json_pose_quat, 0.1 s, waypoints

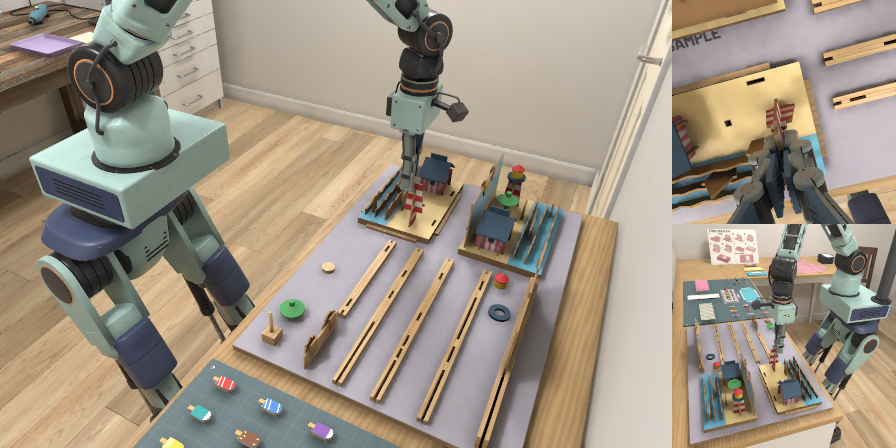R 446 261 124, 0 0 -100, 1 -100 0, 2. Base. Camera 718 -564 662, -37 71 -60, 88 47 1
{"arm": {"position": [0.446, 0.261, 0.124], "rotation": [0.000, 1.000, 0.003, 0.001], "gripper": 0.002}, "base": [0.000, 0.000, 0.000]}

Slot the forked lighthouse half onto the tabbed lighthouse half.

{"arm": {"position": [0.445, 0.262, 0.114], "gripper": 0.000}, "base": [0.000, 0.001, 0.000]}
